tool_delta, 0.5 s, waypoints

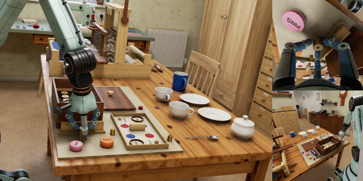R -122 477 967, 7 97 23, -23 -20 95, 36, tips 0 -26 147, 22 13 146, -22 13 147. Base. Camera 524, 4 31 95, 99 -12 0

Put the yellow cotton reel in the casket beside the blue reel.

R500499503500500500473t500518493i480489491m521488490 B500500500
